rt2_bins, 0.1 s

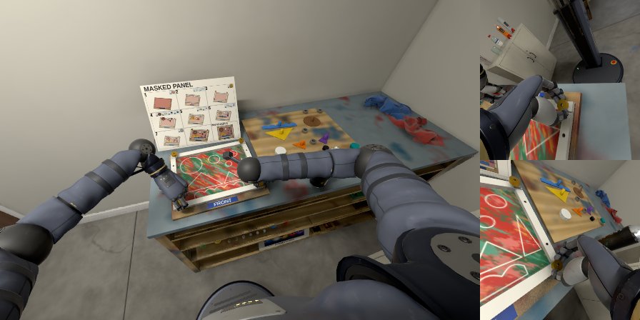R 473 -212 920, 0 1 -100, 56 -83 0, 19, tips 16 29 124, 24 63 125, 7 64 126, -10 43 56, -22 42 51. L 474 108 919, 0 0 -100, 83 56 0, 19, tips 15 -29 124, 24 -63 125, 6 -63 125, -10 -43 56, -22 -42 51. Base. Head -17 49. Camera 126 -22 1498, 63 -19 -76, -29 -96 0

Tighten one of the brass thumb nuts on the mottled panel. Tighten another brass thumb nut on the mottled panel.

0 127 128 128 129 129 112 243 128 126 128 128 129 128 128 130 129 128 128 128 128 128 128 128 128 128 128 128 112 245 128 130 129 128 128 128 128 127 128 128 128 128 128 128 128 128 128 128 128 128
